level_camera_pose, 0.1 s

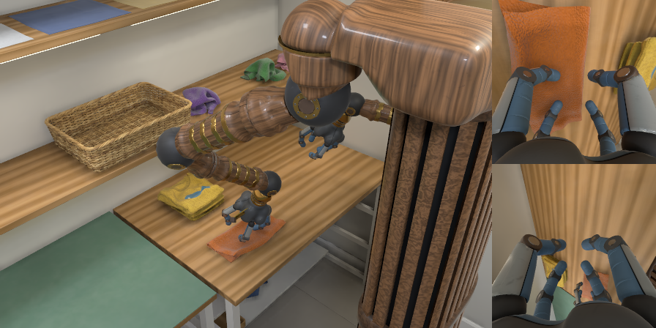R 230 966 1574, -41 82 40, -7 41 -91, 49, tips 0 -35 179, 34 0 179, 0 34 179, -35 0 179. L -46 1153 1340, -34 88 32, -94 -33 -8, 80, tips 0 49 179, 49 0 179, 0 -50 179, -50 0 179. Base. Camera 1196, -2 55 83, 100 3 0
R557742644459582540493541409049t500500500i500500500m500500500r500500500 L489788585466588532406467492080t500500500i500500500m500500500r500500500 B500500500

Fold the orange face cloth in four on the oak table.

L489790585466588532406467492079
